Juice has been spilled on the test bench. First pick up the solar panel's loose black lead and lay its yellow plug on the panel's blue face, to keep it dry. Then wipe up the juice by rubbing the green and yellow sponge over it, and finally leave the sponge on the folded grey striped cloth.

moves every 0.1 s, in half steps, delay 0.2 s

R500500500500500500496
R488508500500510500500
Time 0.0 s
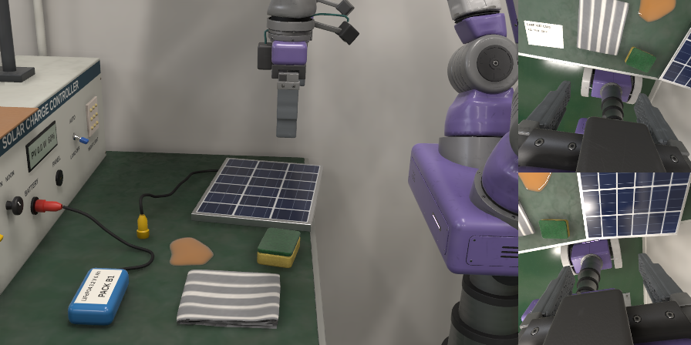C521 R520572570500600500503500600094e588489591 L512572493500600500503500600094e576489462

R472522500499522503489
R452538501499538503500
R437550502499552503482
R425558502499560505500
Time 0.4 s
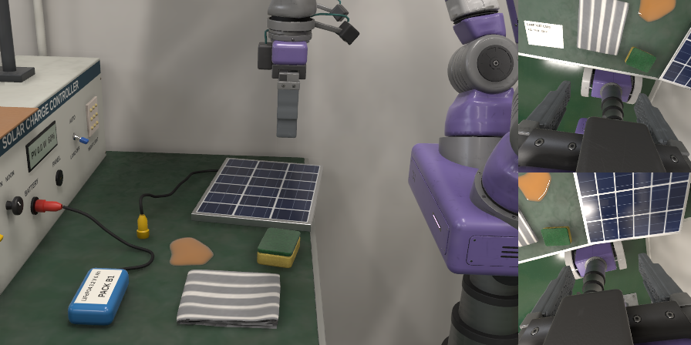C521 R516575570499600500514500599094e585489590 L512572493500600500503500600094e576489462

R419562501499564505474
R417564500499566505500
R415566501497568506485
R416566503497568506500
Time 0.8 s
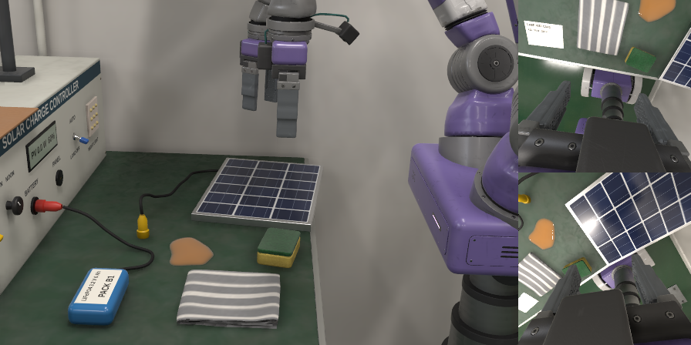C521 R500587571497600500555502583069e570495587 L512572493500600500503500600094e576489462

R416564503497568506492
R415564501495568507500
R415564501495568507493
R416564503494568506500
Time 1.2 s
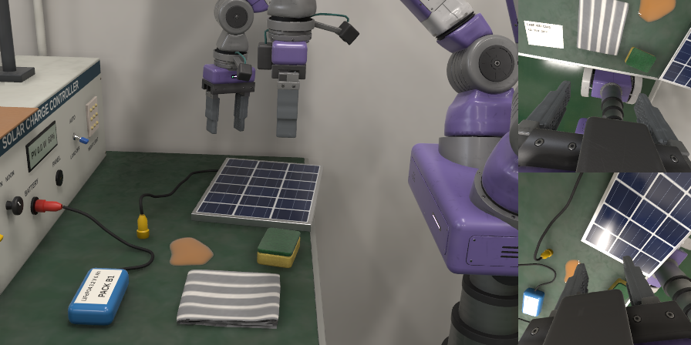C521 R482601571493600500588506546052e553506581 L512572493500600500503500600094e576489462

R415564501492568507494
R419562501492564507500
R428556500494558506497
R441544502496548505500
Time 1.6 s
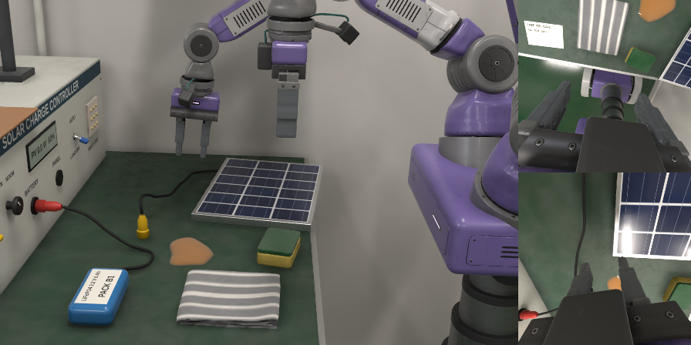C521 R464615571489599500599511498039e540522575 L512572493500600500503500600094e576489462

R454534501496536505500
R470520501498522504500
R488508500
hold
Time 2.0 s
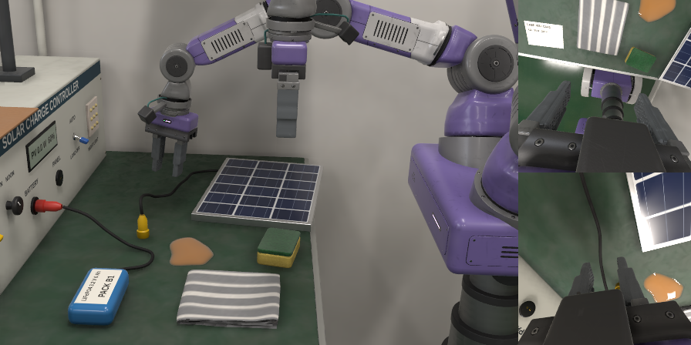C521 R453624571487599500594512467036e532539571 L512572493500600500503500600094e576489462

hold
R499504498
R495520499499502503500
R489540497500504504500
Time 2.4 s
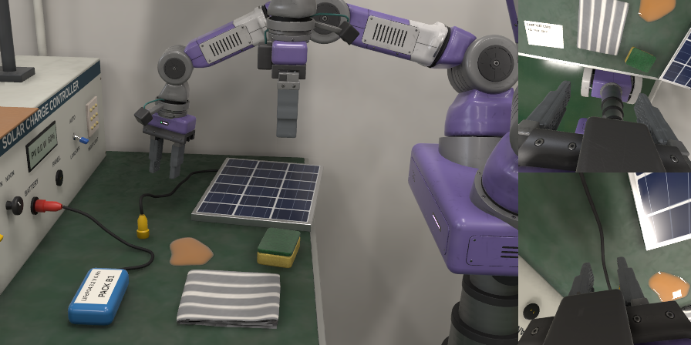C521 R452624571486599500593513465036e531541571 L512572493500600500503500600094e576489462

R489550497500506504500
R488552495498506504500
R489548497498506504500
R491542496499504503500
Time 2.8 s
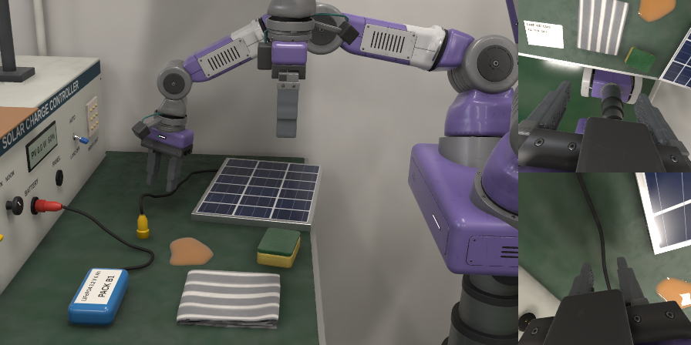C521 R450632570484599501591515462036e530546570 L512572493500600500503500600094e576489462

R494524497499502503500
R497508499
hold
R500500500500500500464
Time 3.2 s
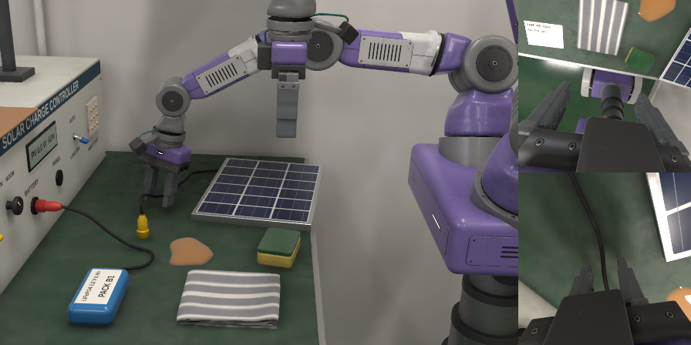C521 R449640570482598500590516460036e529554569 L512572493500600500503500600094e576489462

hold
hold
hold
hold
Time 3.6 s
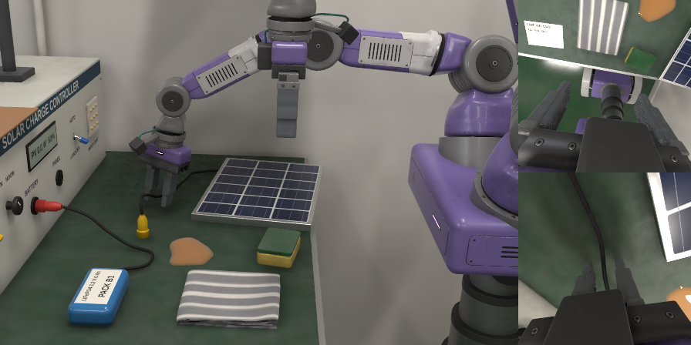C521 R449640570482598500590516460024e529554569 L512572493500600500503500600094e576489462

hold
hold
hold
R506478510500498500500
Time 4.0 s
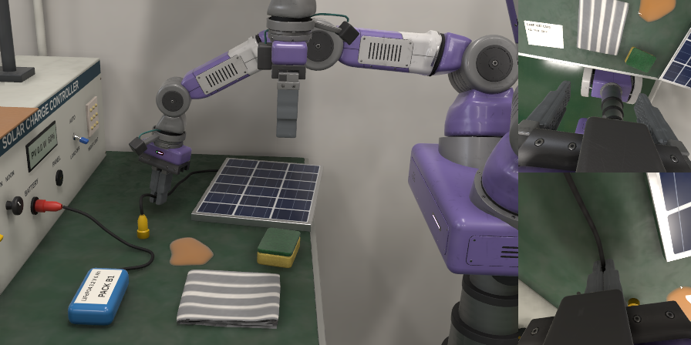C521 R449640570482598500590516460005e529554569 L512572493500600500503500600094e576489462

R513452522500496500500
R520426535499494498500
R526414540500492496500
R529404546500490496500
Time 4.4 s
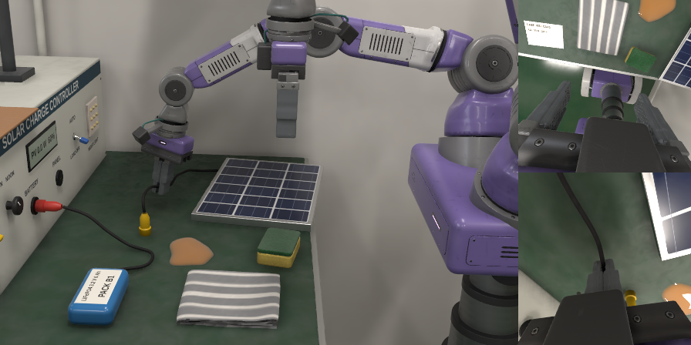C521 R450633573482598500591517461005e530548571 L512572493500600500503500600094e576489462

R533404545498488497500
R536424537500474496500
R537450527500456496500
R538468522500444496500
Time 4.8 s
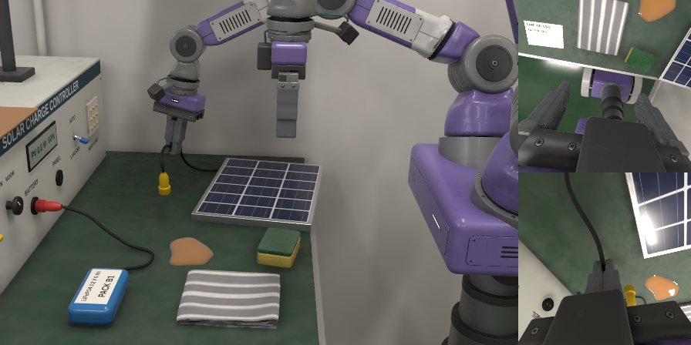C521 R457613582484599497594515470005e535531578 L512572493500600500503500600094e576489462

R539474519499440494500e523478540
R541478515500440493500e521484536
R540482513501438495500
R537488508501438495500
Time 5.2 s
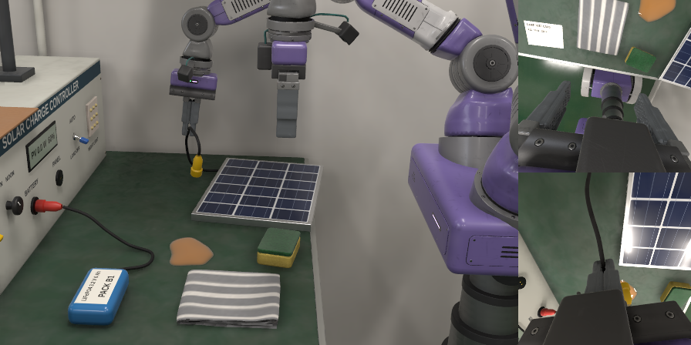C521 R465606586490599492599511510005e541524585 L512572493500600500503500600094e576489462

R531494505501438495500
R530498503504438495500
R531500501504438495500
R531502501502440496500
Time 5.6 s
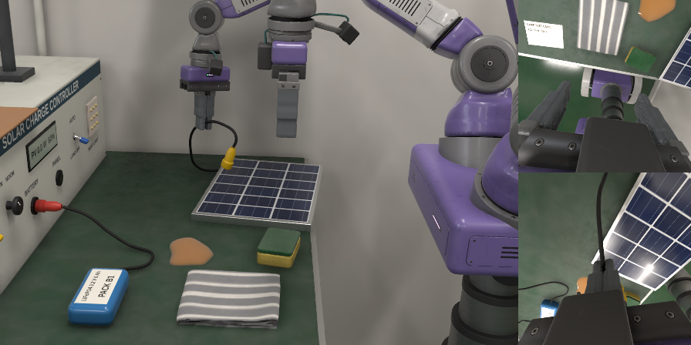C521 R472604588497600491585507553005e544521590 L512572493500600500503500600094e576490462

R531504501502440496500
R531506498502438496500
R532508495503438498500
R531512493503438498500
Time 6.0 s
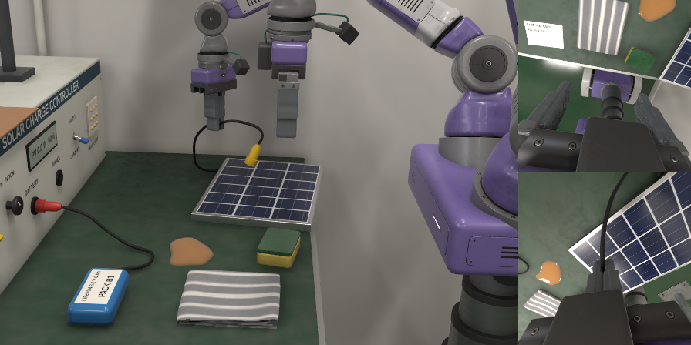C521 R479605589504600493553504585005e546519593 L512572493500600500503500600094e576490462

R530514492504440500500
R526524489502448499500
R523534484502458499500
R518552475502476499500
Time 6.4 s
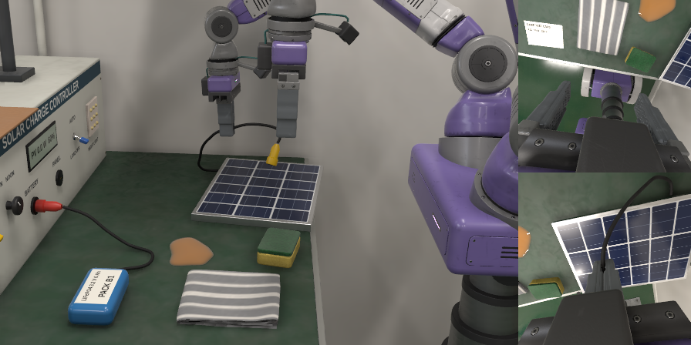C521 R485608587506600498512501599005e549517594 L512572493500600500503500600094e576490462

R513568467
R510570466
R508564470
R507558473
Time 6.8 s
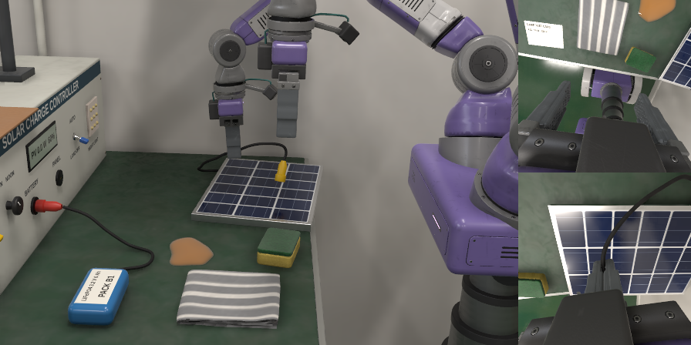C521 R489620582507600500497500600005e547519593 L512572493500600500503500600094e576490462

R506554471
R505548474
R506542478
R504526486
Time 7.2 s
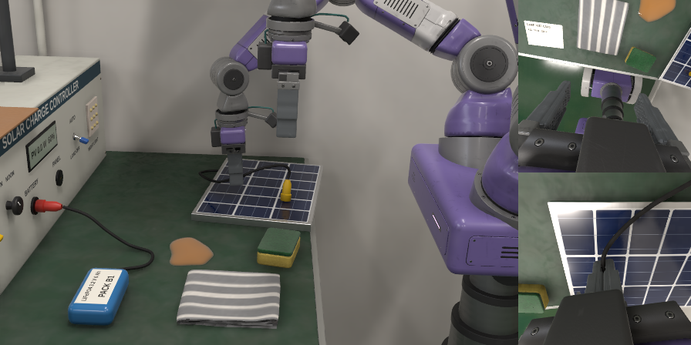C521 R490632576507600500497500600005e542524590 L512572493500600500503500600094e576490462

hold
hold
hold
hold
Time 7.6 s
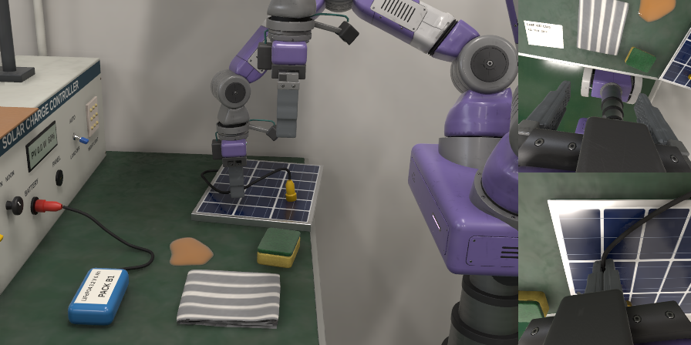C521 R491637574507600501497500600005e540527588 L512572493500600500503500600094e576490462

R502500499500500500540
hold
hold
hold
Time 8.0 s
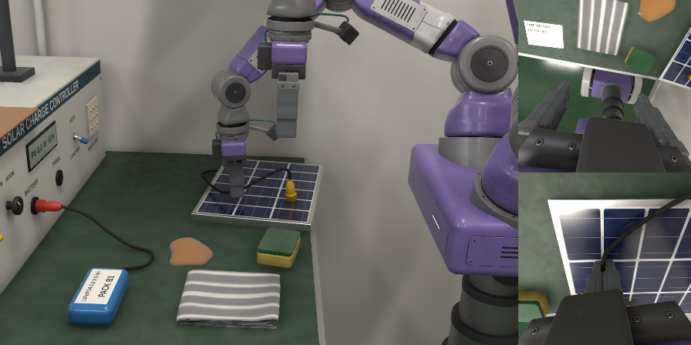C521 R491637574507600501498500600005e540527588 L512572493500600500503500600094e576490462

hold
hold
hold
hold
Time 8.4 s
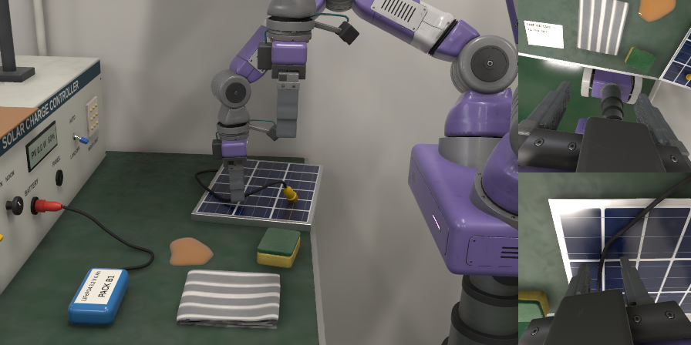C521 R491637573507600500497500600045e540527588 L512572493500600500503500600094e576490462

hold
hold
R498474504500500500507e510488513 L500518512502486499500
R496444509500500500518e521472516 L501540525502470499500
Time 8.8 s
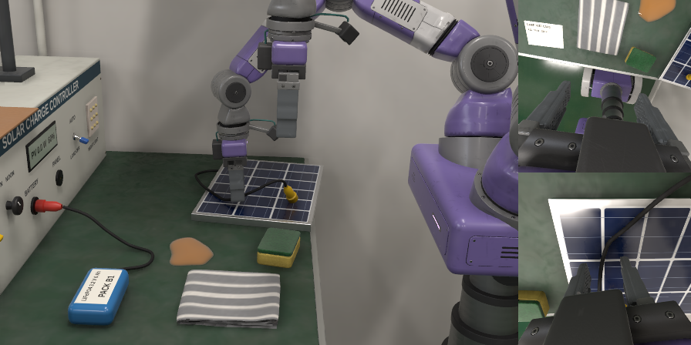C521 R491637573507600500497500600045e540527588 L512572493500600500503500600094e576490462

R496418514 L501560537501456497500
R500404516500500500515 L502574543502446496500
R516394528 L502584550504440495500
R539398540 L502588555504436495500
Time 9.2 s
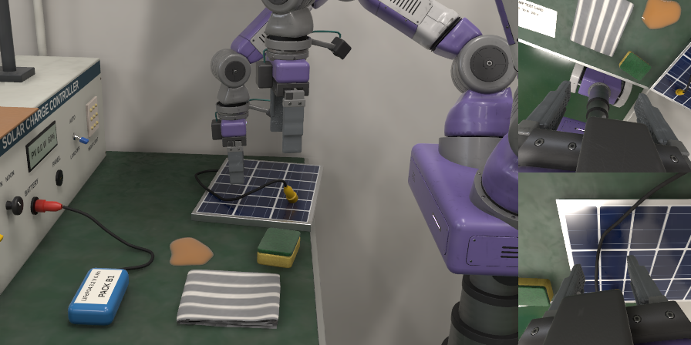C521 R491624575507600500497500600069e544522590 L512582499501600501479499598094e572491465

R564414550 L501588557502432496500
R579430556 L500588556502432496500
R581442555 L502590555503434498500
R572450548 L501588553505434497500
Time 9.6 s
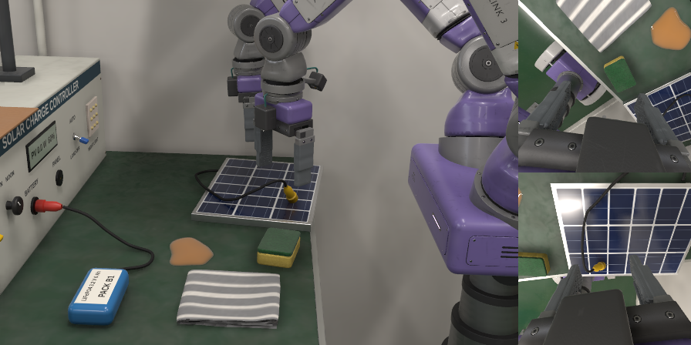C521 R500604584506600500497500600070e557508595 L512601510504600504436499577094e562495475

R556462537499500498500 L499580549505440497500
R540474528 L497570543503446498500
R521486516 L500554535502458499500
L501538525502470499500
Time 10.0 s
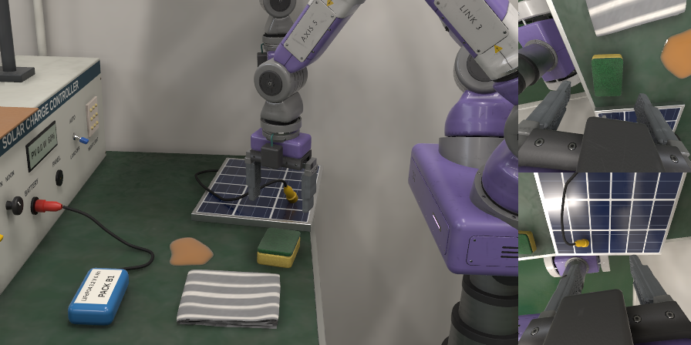C521 R514594594506600500497500600070e573498598 L512619521503600509408499540094e552503487

L500520512
L499508503500496500500
L498500501
hold
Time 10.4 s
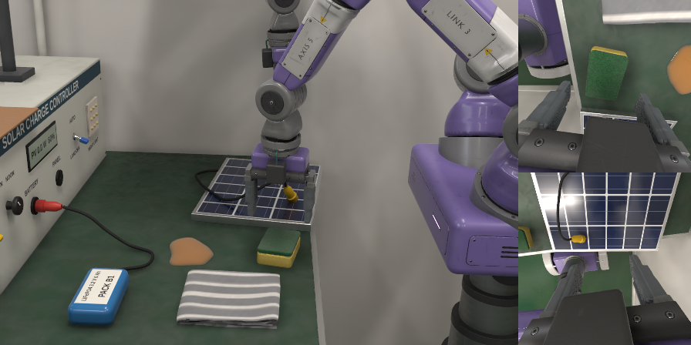C521 R516593595507600500497500600070e576496599 L512626525503599510403500523094e549508494

L500502500
L500522500
L503544501
L504558502
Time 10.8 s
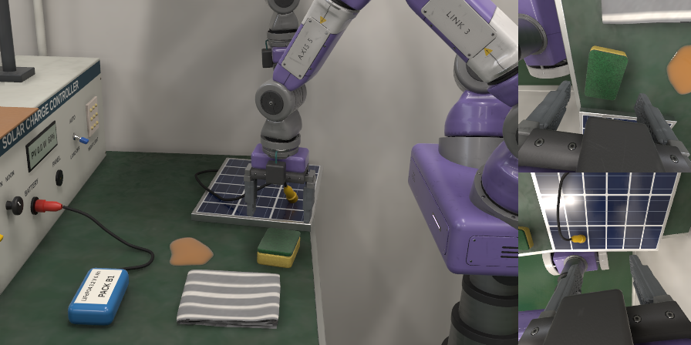C521 R516593595507600500497500600070e576497599 L512626525502599510403500523094e549508494

L501562502
L501556502
L501546502
L501526502
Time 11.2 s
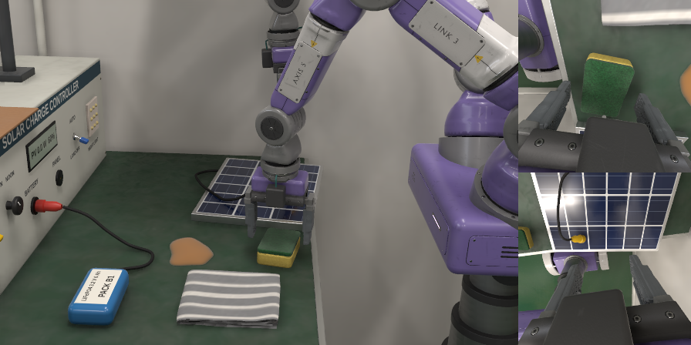C521 R516593595507600500497500600070e576497599 L512638526503600510403500522094e544515498

hold
hold
L500500500500500500460
L500500500500500500460
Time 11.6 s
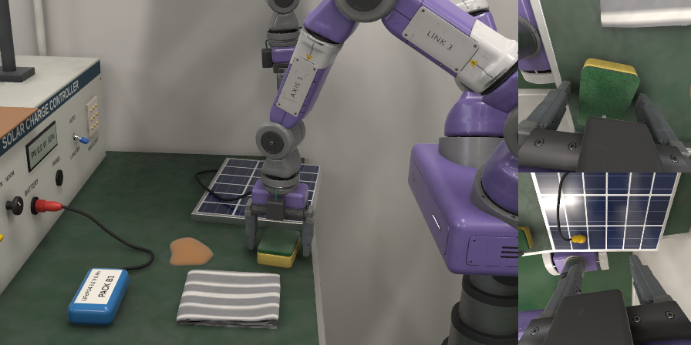C521 R516593595507600500497500600070e576497599 L513643526502599510403500523094e541519499

L500500500500500500460
hold
L500500500500500500461
hold
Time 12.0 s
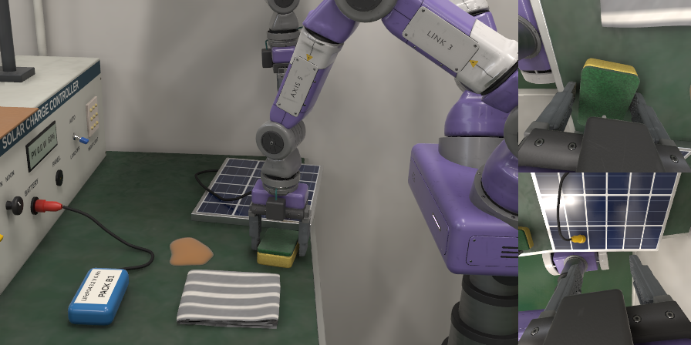C521 R516593595507600500497500600070e576497599 L513643526502599510403500523072e541519499

hold
hold
hold
hold
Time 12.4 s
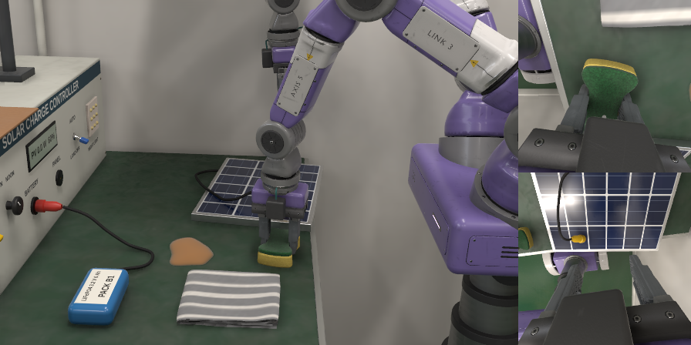C521 R516593595507600500497500600070e576497599 L513643526502599510403500523043e541519499

L500478500
L496454500
L473440502500494500500
L448446503500490500500
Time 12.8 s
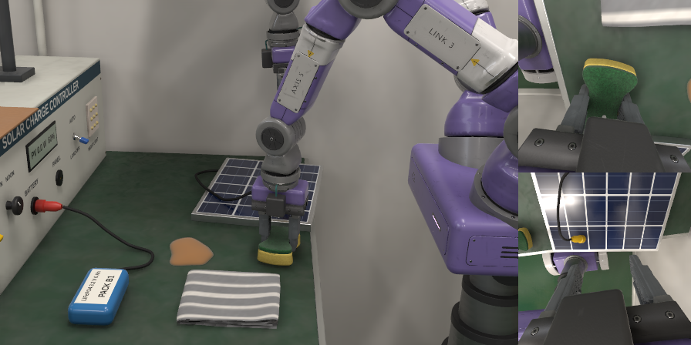C521 R515593595507600500497500600070e576497599 L512640526502599510403500523042e542518499

L420468503500486500500
L404490503500482500500
L400502503500482500500e462554499
L401504505500482500500
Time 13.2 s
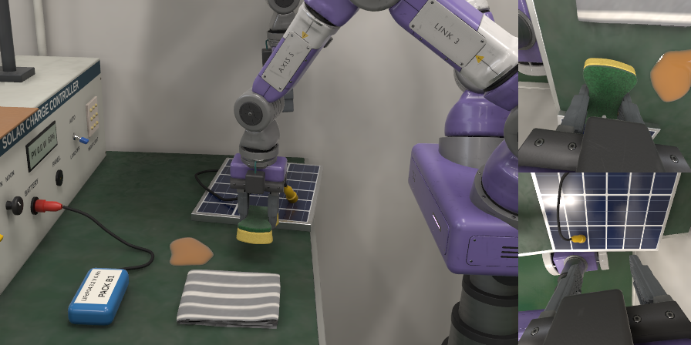C521 R516593595507600500497500600070e576497599 L500631526501599510401500515042e544515497

L407506504500482500500
L417508505501484502500
L437516502501488502500
L459528501501492502500
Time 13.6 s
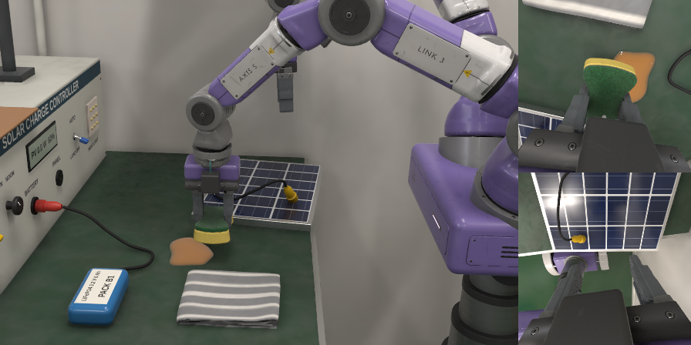C521 R516593595507600500497500600070e576496599 L480632527501599510400501501042e536528498

L478536501
L489540502
L496540500
L500536500
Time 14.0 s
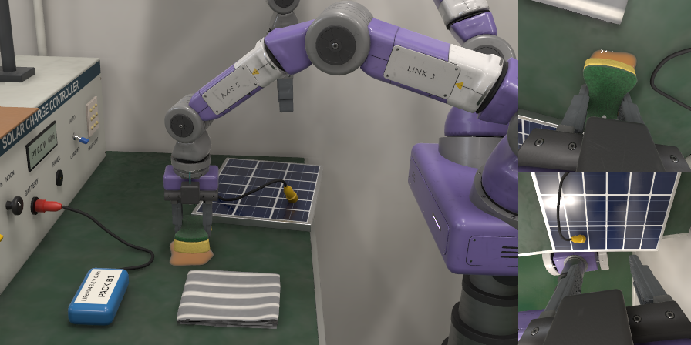C521 R516593595507600500497500600070e576496599 L472638527500599510400500496042e532539499

L500522500
hold
hold
hold
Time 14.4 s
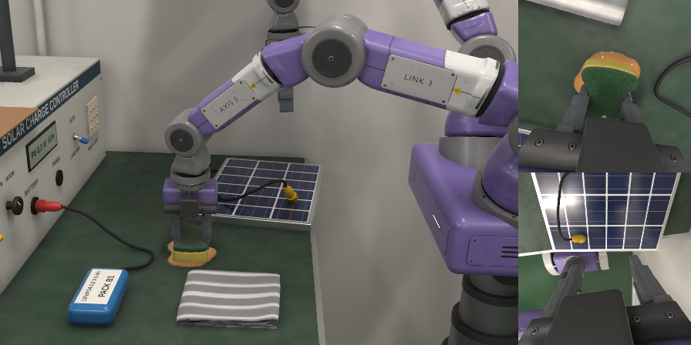C521 R516593595507600500497500600070e576496599 L471643527499599511400500497043e531544499

L530504485
L555504475
L548504507
L517504548
